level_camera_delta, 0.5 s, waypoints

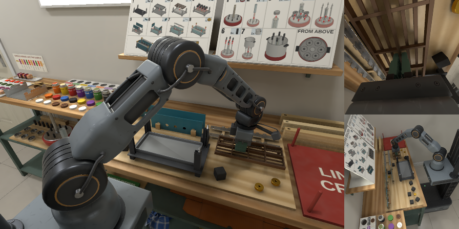R 248 485 548, -1 100 0, -35 0 -94, 6. Base. Camera 560, -1 52 85, 100 3 0

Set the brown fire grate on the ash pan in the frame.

R486394502500500499494 B500500500
